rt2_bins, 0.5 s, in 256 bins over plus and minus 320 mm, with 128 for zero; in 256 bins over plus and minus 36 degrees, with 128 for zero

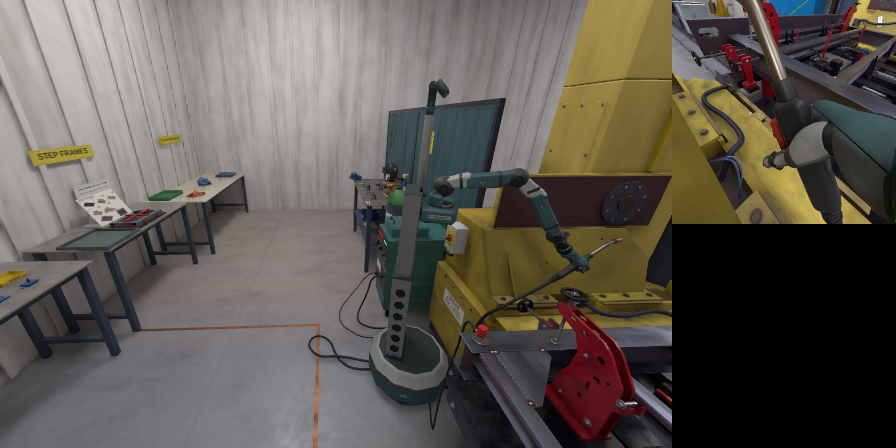R 768 -11 1074, 29 47 -83, 71 -69 -14, 13, tips 20 26 128, 29 69 124, 5 40 102. Base. Camera -59 -1537 1804, -29 88 -37, 95 31 0

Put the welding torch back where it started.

0 127 128 127 126 129 130 255 128 128 128 128 128 128 128 128 128 128 128 128
